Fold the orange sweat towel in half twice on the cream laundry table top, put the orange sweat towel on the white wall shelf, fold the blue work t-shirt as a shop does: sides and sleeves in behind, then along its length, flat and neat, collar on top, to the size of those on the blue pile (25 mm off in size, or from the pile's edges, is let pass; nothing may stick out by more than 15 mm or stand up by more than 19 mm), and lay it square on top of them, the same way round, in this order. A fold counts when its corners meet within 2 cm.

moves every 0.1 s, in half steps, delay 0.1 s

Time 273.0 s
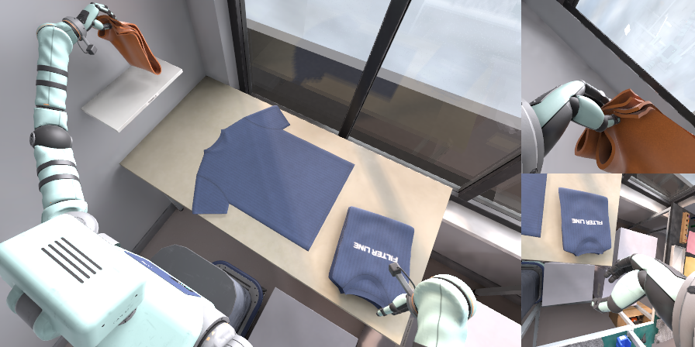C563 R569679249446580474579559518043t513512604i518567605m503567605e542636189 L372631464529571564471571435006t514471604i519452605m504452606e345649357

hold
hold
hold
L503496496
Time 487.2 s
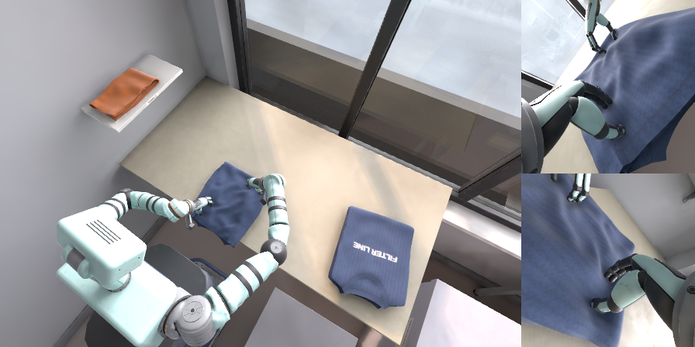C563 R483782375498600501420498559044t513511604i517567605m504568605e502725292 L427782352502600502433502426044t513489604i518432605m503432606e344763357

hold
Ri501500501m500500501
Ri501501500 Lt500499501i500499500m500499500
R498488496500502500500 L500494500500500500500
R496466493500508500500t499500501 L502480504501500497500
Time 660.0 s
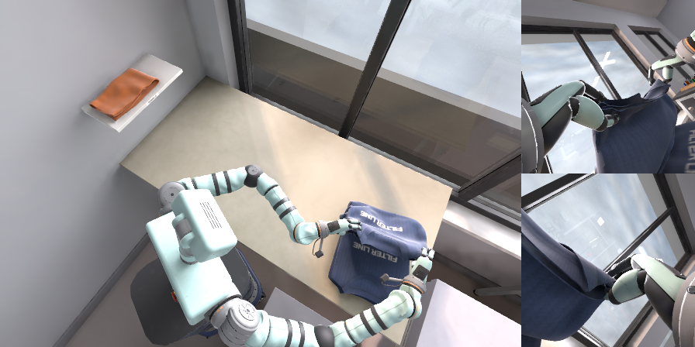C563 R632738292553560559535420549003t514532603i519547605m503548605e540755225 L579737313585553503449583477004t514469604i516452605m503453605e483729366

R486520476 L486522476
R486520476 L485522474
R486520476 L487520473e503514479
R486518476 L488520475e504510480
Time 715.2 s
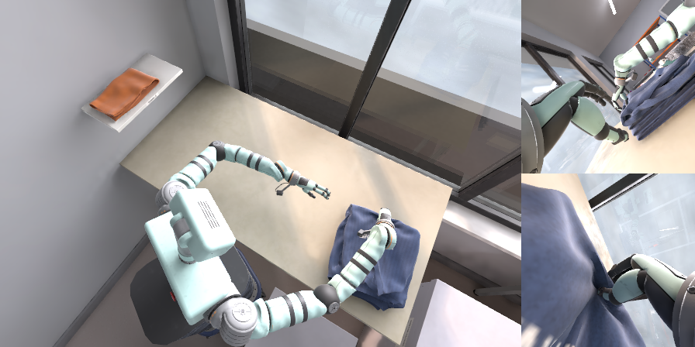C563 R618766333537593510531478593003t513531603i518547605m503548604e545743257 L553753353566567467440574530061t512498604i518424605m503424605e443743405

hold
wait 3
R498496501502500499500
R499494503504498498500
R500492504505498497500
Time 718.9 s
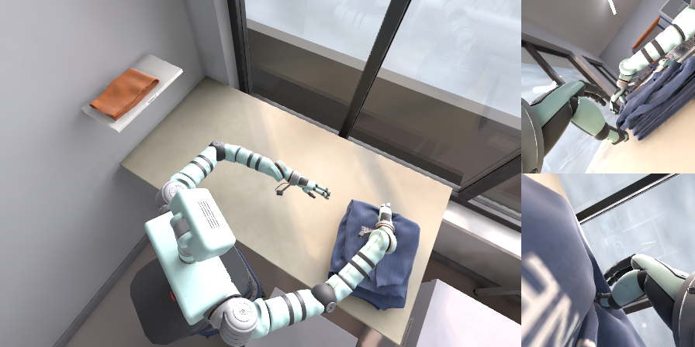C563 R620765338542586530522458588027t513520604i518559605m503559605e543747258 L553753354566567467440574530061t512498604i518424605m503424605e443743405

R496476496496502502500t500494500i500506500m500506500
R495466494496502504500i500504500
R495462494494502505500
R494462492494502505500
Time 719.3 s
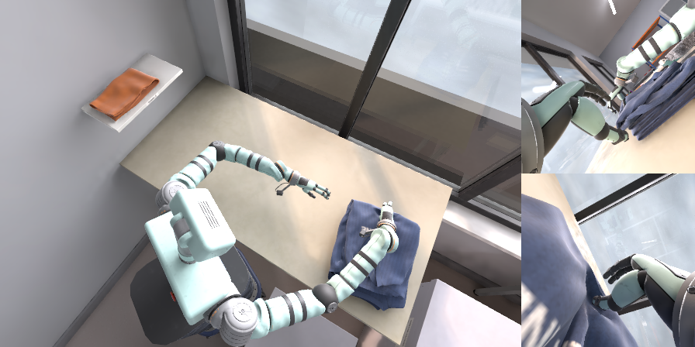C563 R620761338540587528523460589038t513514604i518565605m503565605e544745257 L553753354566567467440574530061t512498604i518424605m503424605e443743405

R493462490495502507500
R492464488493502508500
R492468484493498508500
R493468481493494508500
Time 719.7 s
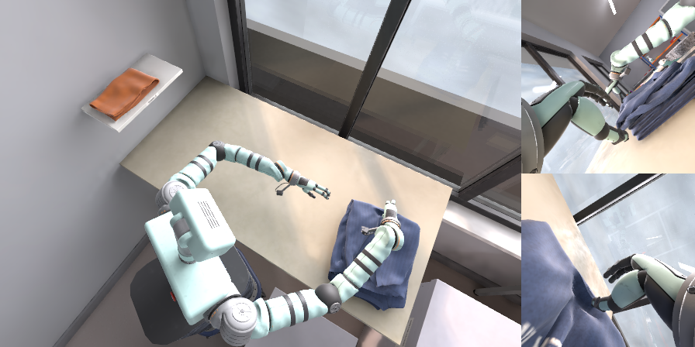C563 R619754336536590523526466590040t513513604i518565605m503566605e546740257 L553753354566567467440574530061t512498604i518424605m503424605e443743405

R493470477492492506500
R491472473492492506500
R488474468491492509500
R488472463491490509500
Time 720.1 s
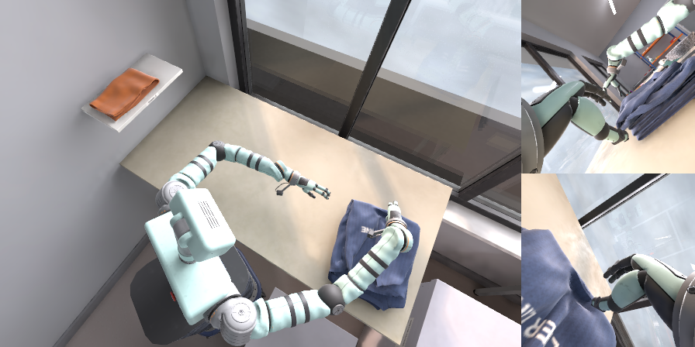C563 R618748331530593519523473593040t513513604i518565605m503566605e547735256 L553753354566567467440574530061t512498604i518424605m503424605e443743405

R489474461491490509500
R488476459491490509500
R488478457491490509500
R489480456491490509500
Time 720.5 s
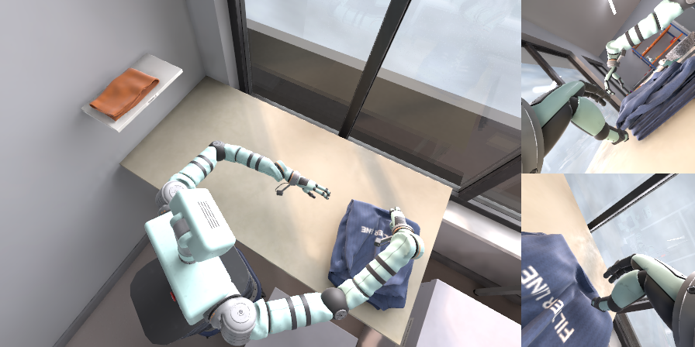C563 R616744322523596515517481597040t513513604i518565605m503566605e549730253 L553753353566567467440574530061t512498604i518424605m503424605e443743405

R489484456489490510500
R488486457488490508500
R488488457489490505500
R488488457491490504500
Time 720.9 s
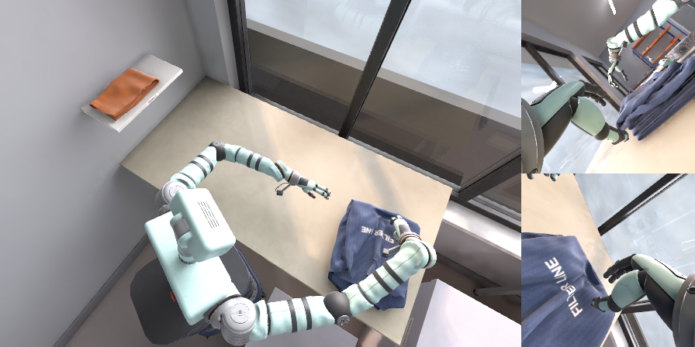C563 R614741313516598509511489599040t513513604i518565605m503566605e550727250 L553753353566567467440574530061t512498604i518424605m503424605e443743405

R487490460491490504500
R486490458490490503500
R486490458490488503500
R488492457491488504500
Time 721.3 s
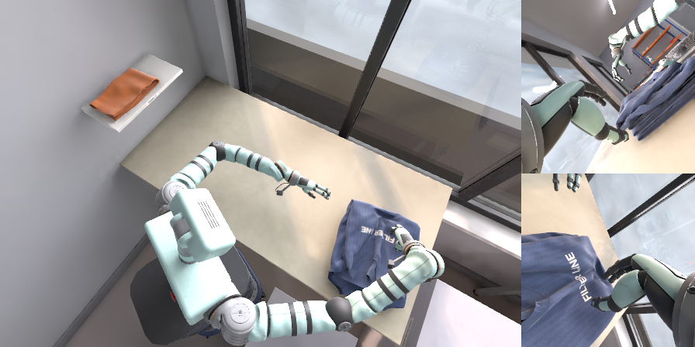C563 R612739303513599503503496600040t513513604i518565605m503566605e550725245 L553753353566567467440574530061t512498604i518424605m503424605e443743405

R487492460491490504500
R487492460488490504500
R488492457488490504500
R488492457491490504500
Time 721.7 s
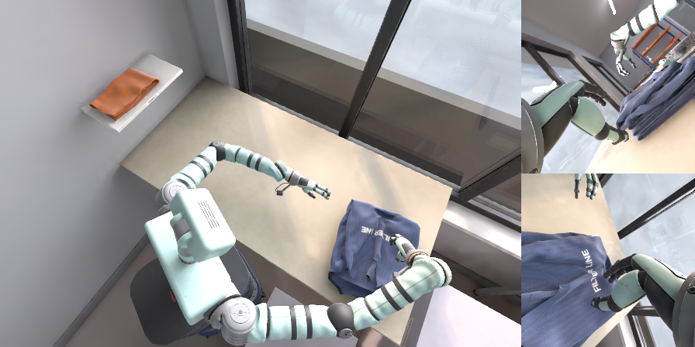C563 R610738294510599497494504600040t513513604i518565605m503566605e550723242 L553753353566567467440574530061t512498604i518424605m503424605e443743405

R487494460493490504500
R487494460490490503500
R487494460490490503500
R488494462493490504500
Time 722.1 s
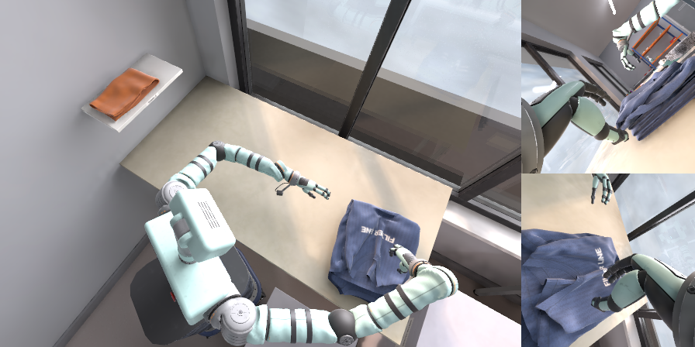C563 R608737284508599491487510599040t513513604i518565605m503566605e550721238 L553753353566567467440574530061t512498604i518424605m503424605e443743405

R488494462493492504500
R487494464491492504500
R487496464492492502500
R488496466492492502500
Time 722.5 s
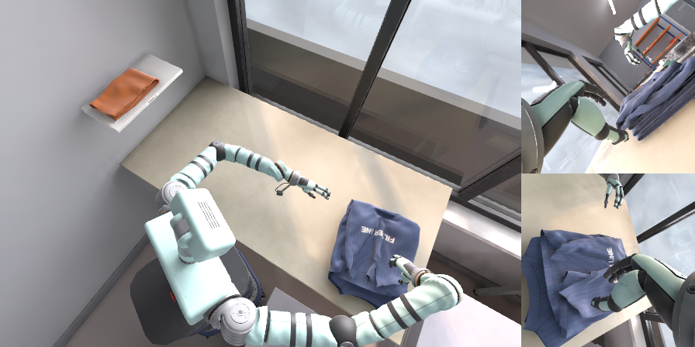C563 R606737276506599485479516597040t513513604i518565605m503566605e550720234 L553753353566567467440574530061t512498604i518424605m503424605e443743405

R488496468493492504500
R490496471495494503500
R493496481
R495496494498498501500
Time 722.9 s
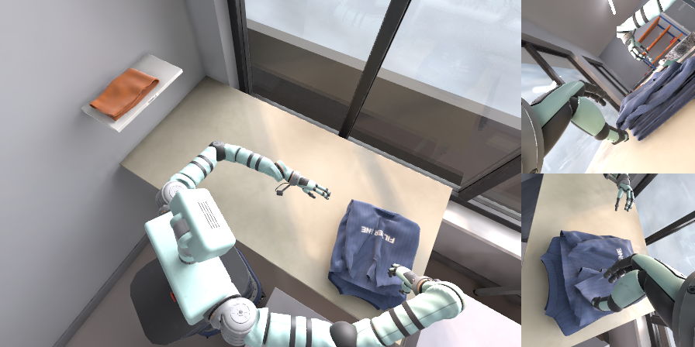C563 R604737268506598481474520594040t513513604i518565605m503566605e549719229 L553753353566567467440574530061t512498604i518424605m503424605e443743405

R496496500
hold
hold
hold
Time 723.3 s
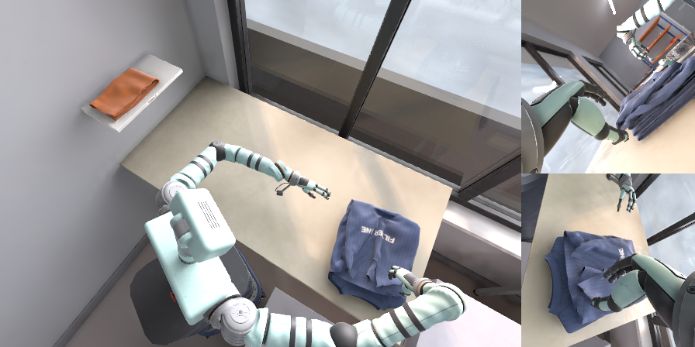C563 R604737267506598480473521594040t513513604i518565605m503566605e549718229 L553753353566567467440574530061t512498604i518424605m503424605e443743405

hold
R495496503
hold
R496496500
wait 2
R488496499508504498500
R480498496514506497500
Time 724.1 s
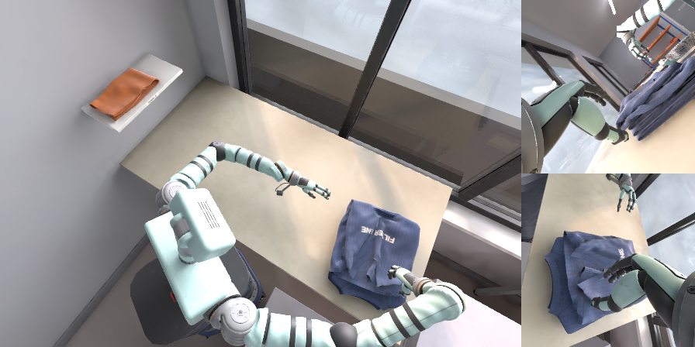C563 R603737268506598481473520594040t513513604i518565605m503566605e549719228 L553753353566567467440574530061t512498604i518424605m503424605e443743405

R479498493517508498500
R477498494518508500500
R475500495521508501500
R476502496521508501500
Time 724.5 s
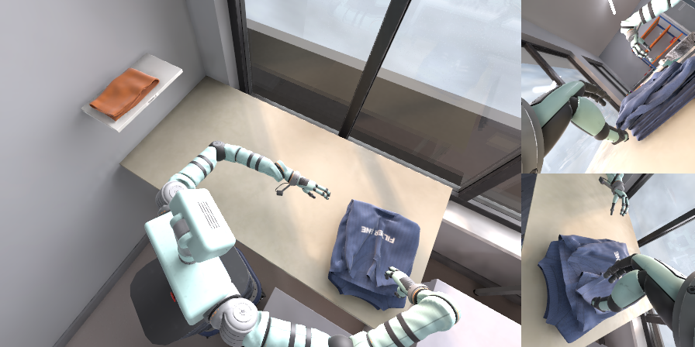C563 R600737267506599492478510597040t513513604i518565605m503566605e547724220 L553753353566567467440574530061t512498604i518424605m503424605e443743405

R476502496521508498500
R473504495522508500500
R471506496522510500500
R471506496522510500500
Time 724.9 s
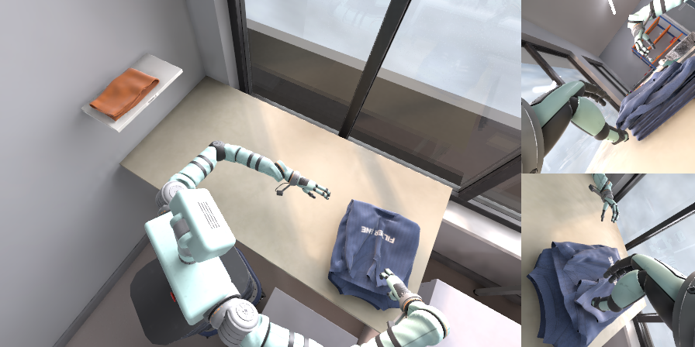C563 R595738267507599508485493599040t513513604i518565605m503566605e543732211 L553753353566567467440574530061t512498604i518424605m503424605e443743405

R471506496524508499500
R471508496524508499500
R471508496524510499500
R470510499524510499500
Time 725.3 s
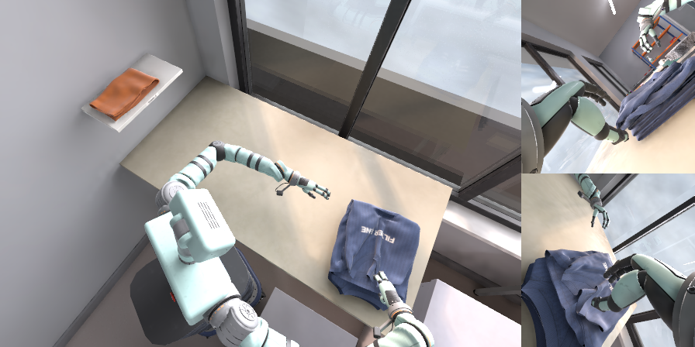C563 R589740266509596525492476597040t513513604i518565605m503566605e536742204 L553753353566567467440574530061t512498604i518424605m503424605e443743405

R470510499524510499500e467564496
R470510499525510501500
R469512500525510501500
R469512500524510499500
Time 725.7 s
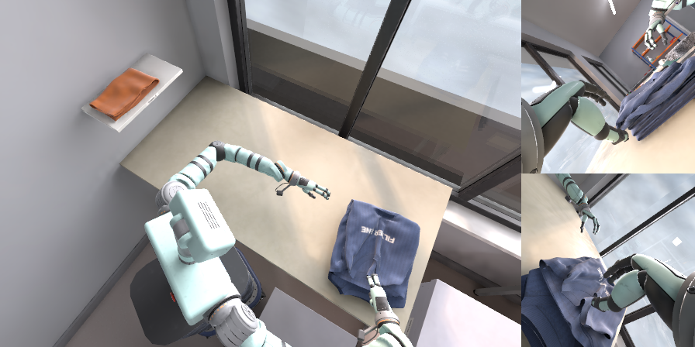C563 R583743266513590542500458591040t513513604i518565605m503566605e528756201 L553753353566567467440574530061t512498604i518424605m503424605e443743405

R470514499526508498500
R470516499526508498500
R471518501524510499500
R470520502522510500500
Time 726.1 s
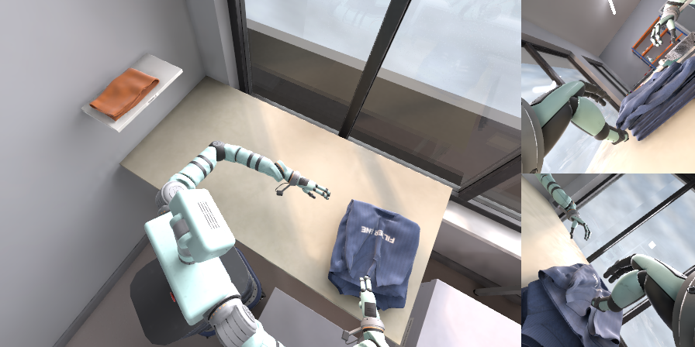C563 R577746266518580557506441580040t513513604i518565605m503566605e518770202 L553753353566567467440574530061t512498604i518424605m503424605e443743405

R470520502522510500500
R471520501523510497500
R472520503523508497500e448550544
R472522503521508498500e447544546
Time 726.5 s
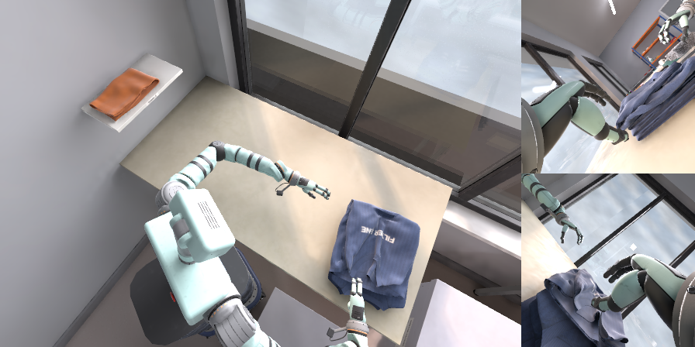C563 R571751267524568569512427568040t513513604i518565605m503566605e505782208 L553753353566567467440574530061t512498604i518424605m503424605e443743405

R473522504520508499500
R475522504520508499500
R475522504520506499500
R477520503520506499500
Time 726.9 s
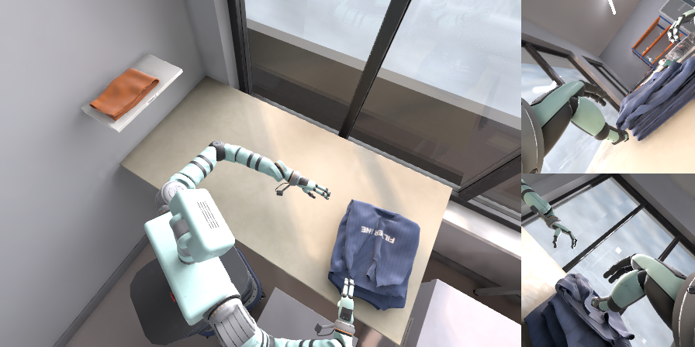C563 R566756268529556577515417554040t513513604i518565605m503566605e492791217 L553753353566567467440574530061t512498604i518424605m503424605e443743405

R479520502518506500500
R481518503515506499500e460514527
R487510502
hold
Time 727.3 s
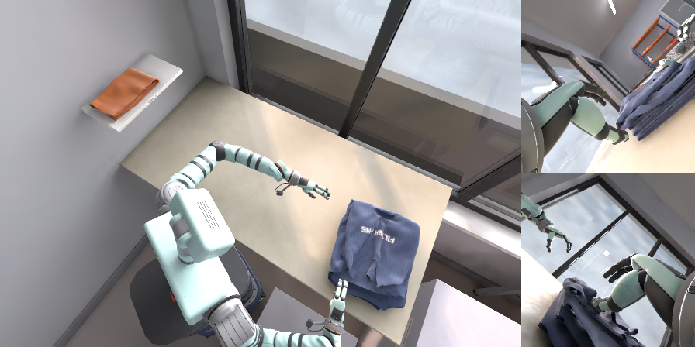C563 R562761268534545583517411541040t513513604i518565605m503566605e481795225 L553753353566567467440574530061t512498604i518424605m503424605e443743405

hold
hold
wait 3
R500496500
hold
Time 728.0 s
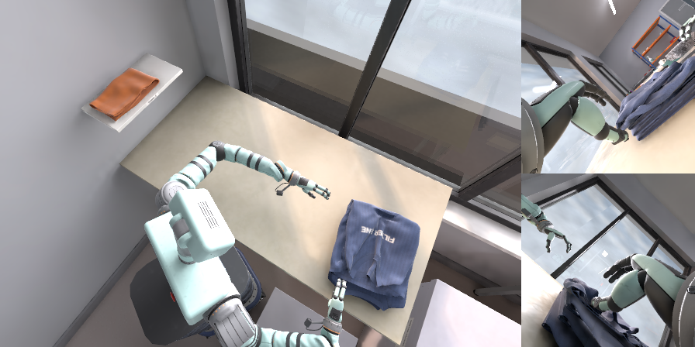C563 R561761268534544583517410541040t513513604i518565605m503566605e481795225 L553753353566567467440574530061t512498604i518424605m503424605e443743405

hold
hold
R500490509493502504500e508494480
R503484519486502507500e518488460
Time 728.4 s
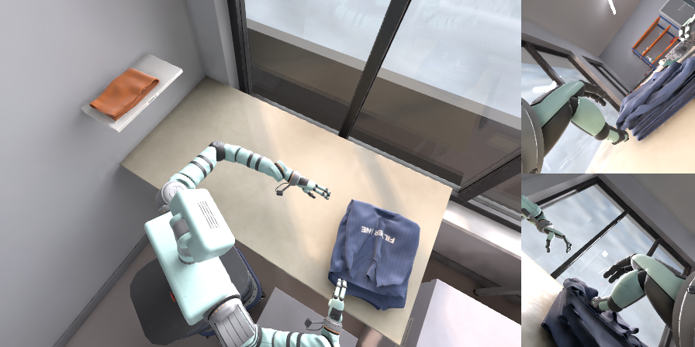C563 R562761269534545583517411542040t513513604i518565605m503566605e481795225 L553753353566567467440574530061t512498604i518424605m503424605e443743405

R503484523483500506500e527486464
R503486523483500506500e530488476
R503488523483500506500e532488484
R503490523483500506500e534488488
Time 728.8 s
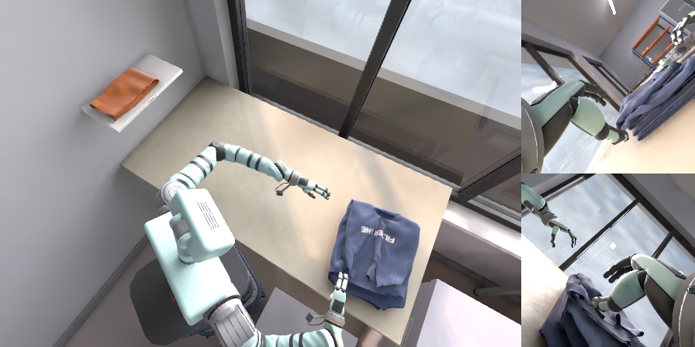C563 R563759274531557576522418553040t513513604i518565605m503566605e486793217 L553753353566567467440574530061t512498604i518424605m503424605e443743405

R503490523483500506500e535488489
R502492521483500506500
R504492521486500507500
R504494521486500507500
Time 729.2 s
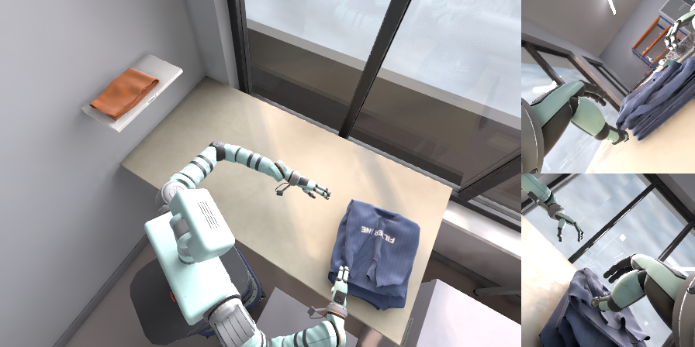C563 R564758279528568567526427563040t513513604i518565605m503566605e493790214 L553753353566567467440574530061t512498604i518424605m503424605e443743405

R504496521485500505500
R504496521487500504500
R504498522487500504500
R506500521485500505500
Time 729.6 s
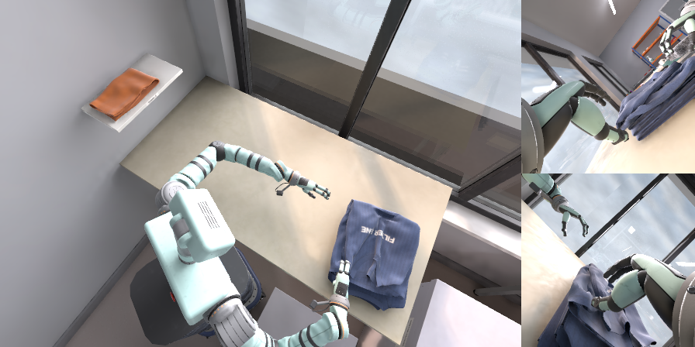C563 R565758283525577559529436571040t513513604i518565605m503566605e500787213 L553753353566567467440574530061t512498604i518424605m503424605e443743405

R506502521485500505500
R505506520487500506500
R503506514491500504500
R501506511494500501500
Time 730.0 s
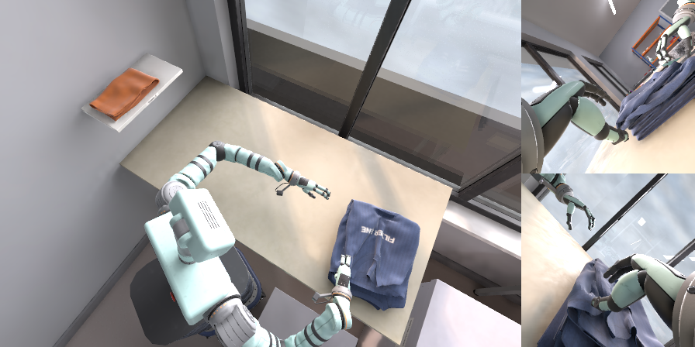C563 R567760288521583551532445577040t513513604i518565605m503566605e507783212 L553753353566567467440574530061t512498604i518424605m503424605e443743405

R501508506
R499510503
R498512501
R498512501
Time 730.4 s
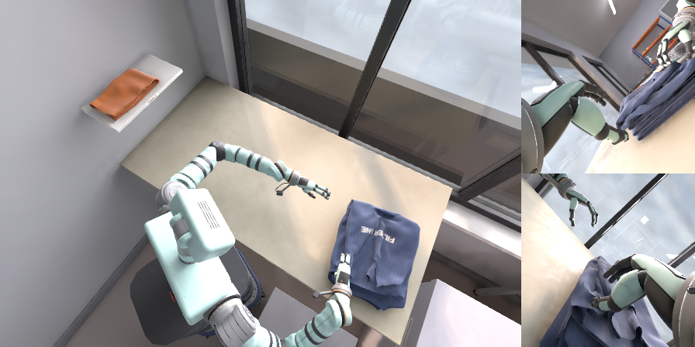C563 R567764289521584549532446578040t513513604i518565605m503566605e507784213 L553753353566567467440574530061t512498604i518424605m503424605e443743405

hold
hold
hold
R497498499
R497500499
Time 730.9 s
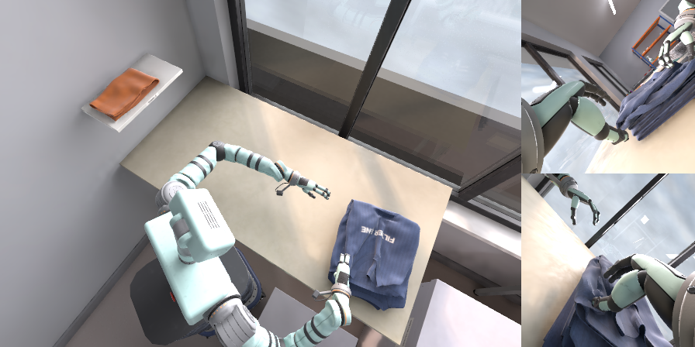C563 R567765289521584549532446578040t513513604i518565605m503566605e507784214 L553753353566567467440574530061t512498604i518424605m503424605e443743405

R497502499
R498502501
R498502501
R498502501
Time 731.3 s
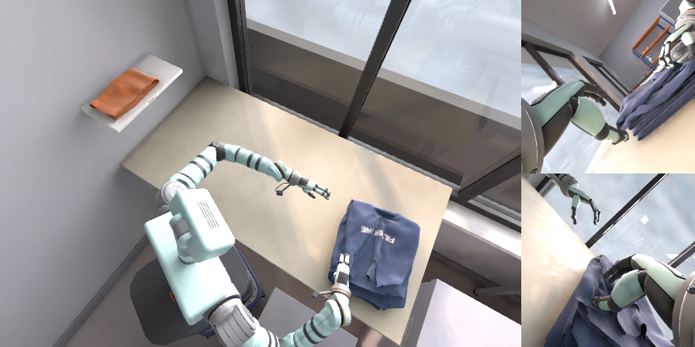C563 R567765289521584549532446578039t513514604i518565605m503566605e506784214 L553753353566567467440574530061t512498604i518424605m503424605e443743405

Rt500498501
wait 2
R500502500t501497500
hold
Rt500496500
R498500501
Rt500495501
hold
Rt500495501
hold
R500500500504500498500t501492500i500502500m500502500
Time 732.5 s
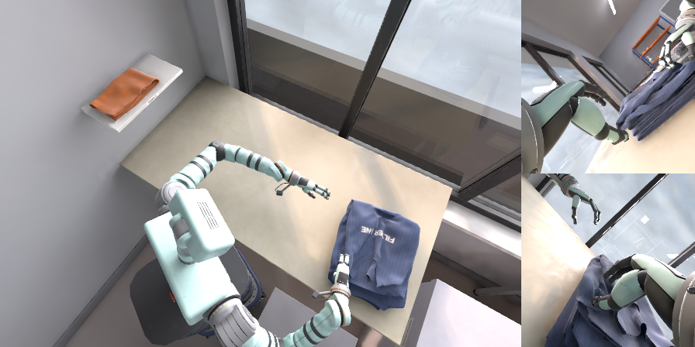C563 R567765289521585549532447578039t512514605i518565605m503566605e506784214 L553753353566567467440574530061t512498604i518424605m503424605e443743405

R500498500510500497500t501491500
R500498500515500495500t500488499i500504500m500504500
R500498500517498494500t500489499
R501500497515500495500t500487499i500504500m500504500
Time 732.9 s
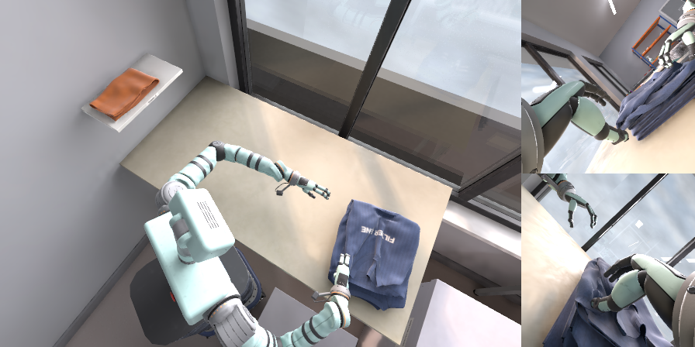C563 R567765289523580556530440574045t513511604i518568605m503569605e504786215 L553753353566567467440574530061t512498604i518424605m503424605e443743405

R501500497514500493500t500488499i500503500
R501502497514500493500t500487499i500504500m500503500
R503502496513500496500t499487499
R504502498510500497500t499486499i500502500m500502500
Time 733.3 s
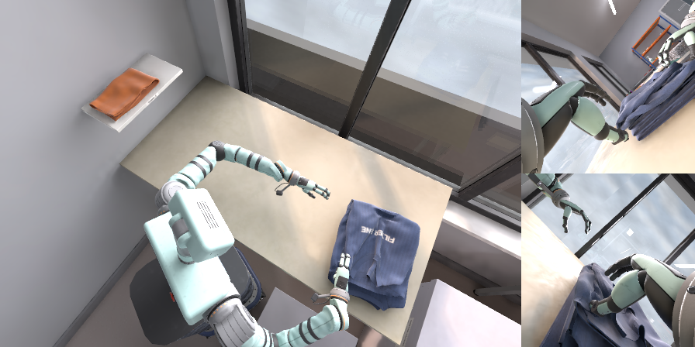C563 R568764289526572564527431567053t514507604i518573605m503573605e499789217 L553753353567567467440574530061t512498604i518424605m503424605e443743405

R504504498507500496500
R504504498505500497500t498486499
R505504497504500498500t497486499
R505504497t496486498
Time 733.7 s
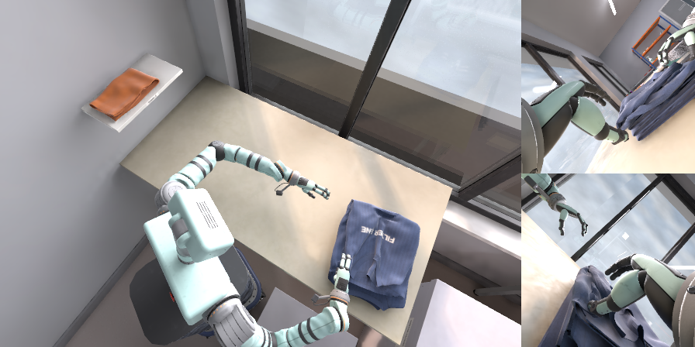C563 R568763288527569567526427564056t516505605i518574605m503574605e497790218 L553753353567567467440574530061t512498604i518424605m503424605e443743405

R505504497t495487498
R507504496t494487498
R506504495t493488498
R506502495t492489497
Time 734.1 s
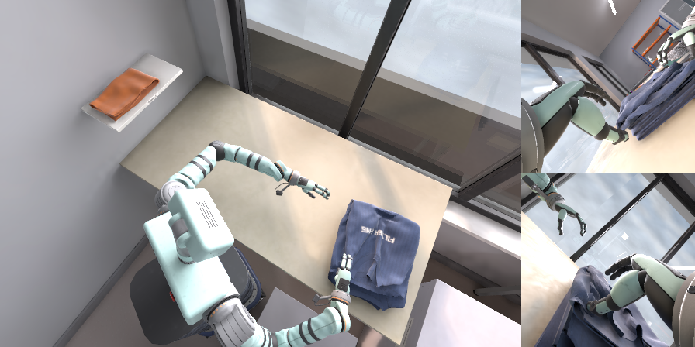C563 R569763288527569568526427563057t516504605i518574605m503574605e498790218 L553753354567567467440574530061t512498604i518424605m503424605e443743405

R506502495t492489497
R506502495t493490497
R506500495t494492498
R506500495t494494498
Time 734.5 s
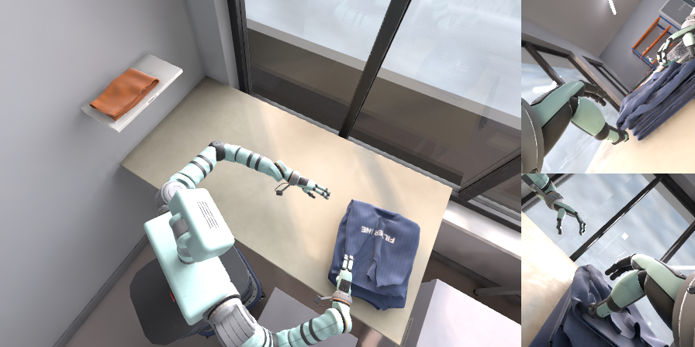C563 R570763287527568568526427563059t513503603i518574605m503574605e498789218 L553753353567567467440574530061t512498604i518424605m503424605e443743405

R505502493t495496498
R505502493
R506502495t497495499
R506500495
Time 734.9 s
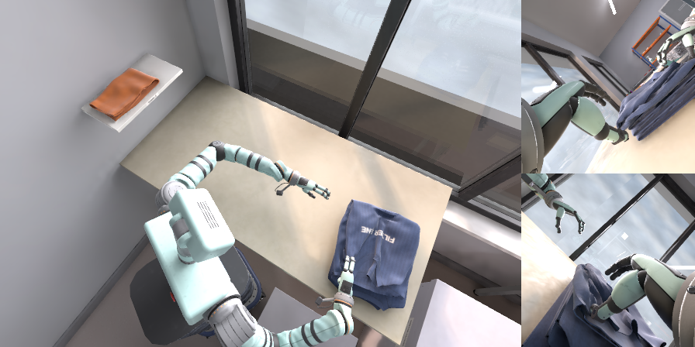C563 R571763286527568568526427563058t511503602i518574605m503574605e499789217 L553753353566567467440574530061t512498604i518424605m503424605e443743405

R506500495t498494499
R506502495
R507502492t499494499
R507502492
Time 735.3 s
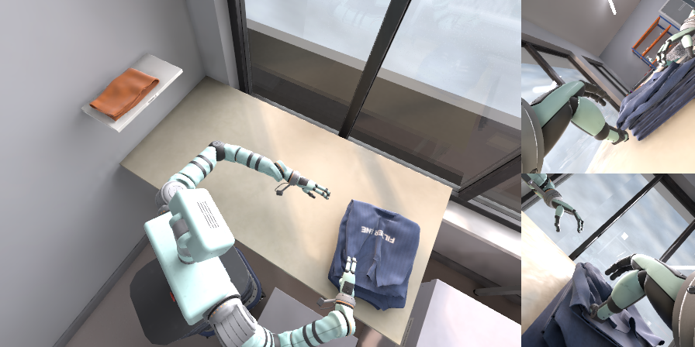C563 R573763285527568568526427563058t512503602i518574605m503574605e500788217 L553753353567567467440574530061t512498604i518424605m503424605e443743405

R508502494
R508502494t497493499
R509504491
R509502491
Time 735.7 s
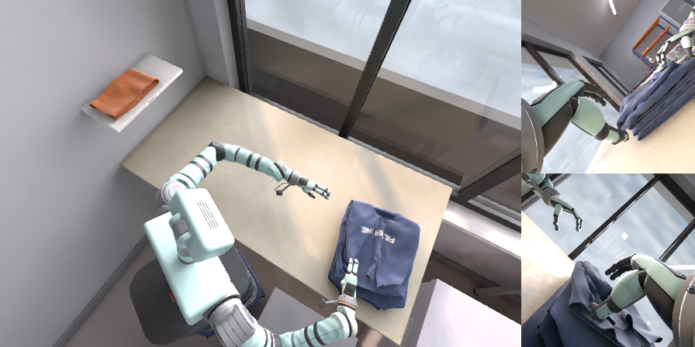C563 R574763284527568568526427563058t513503602i518574605m503574605e501788217 L553753353567567467440574530061t512498604i518424605m503424605e443743405

R510502493t496492499
R510502493t496491499
R509502491t495491499
R508504494
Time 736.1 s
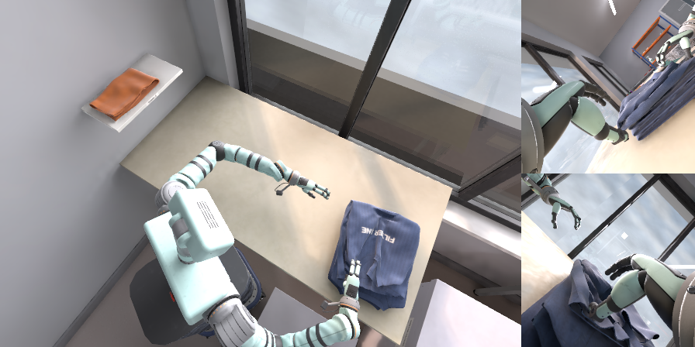C563 R576763283527568568526427563058t514503602i518574605m503574605e502787216 L553753353567567467440574530061t512498604i518424605m503424605e443743405

R504504496t495491499
hold
Rt494490498
hold
R501500497t493490498
R501488497
R500476496t494491499
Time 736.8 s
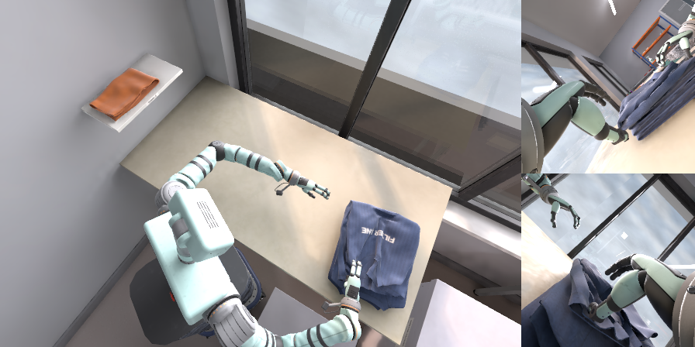C563 R577763282527569568526427563058t513503601i518574605m503574605e502787216 L553753354567567467440574530061t512498604i518424605m503424605e443743405

R497470495
R496466493t501501501
R498466492498502501500t504508503
R502468490493504504500t505509504
